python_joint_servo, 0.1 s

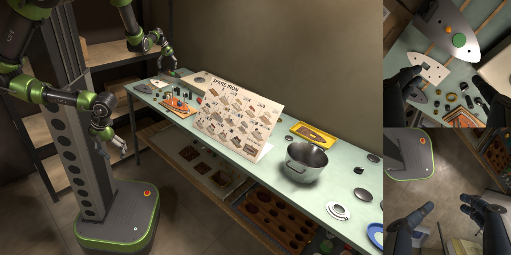R joints -3 -48 130 0 -104 1, 161 -216 122, 31 1 -95, 95 4 31, 49, tips 0 -34 146, 12 32 147, -12 32 147. L joints 86 23 68 40 -89 93, 187 743 132, 1 0 -100, 100 -1 1, 95, tips 0 57 145, 12 -55 147, -12 -56 146. Torso joints 796. Base. Camera 518 -875 775, -6 81 -59, 99 11 4
right.servo_j([-0.048, -0.841, 2.274, 0.002, -1.819, 0.009])
right.gripper.move(0.049)
right.move_thumb(0.000, -0.034, 0.146)
right.move_index(0.012, 0.032, 0.147)
right.move_middle(-0.012, 0.032, 0.147)
left.servo_j([1.504, 0.398, 1.193, 0.703, -1.549, 1.629])
left.gripper.move(0.095)
left.move_thumb(0.000, 0.057, 0.145)
left.move_index(0.012, -0.055, 0.147)
left.move_middle(-0.012, -0.056, 0.146)
torso.move(0.796)
base.move(0.000, 0.000, 0.000)

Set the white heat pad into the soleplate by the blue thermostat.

right.gripper.move(0.050)
right.move_index(0.012, 0.033, 0.147)
right.move_middle(-0.012, 0.033, 0.147)
left.servo_j([1.577, 0.309, 1.202, 0.697, -1.492, 1.571])
left.move_index(0.012, -0.056, 0.147)
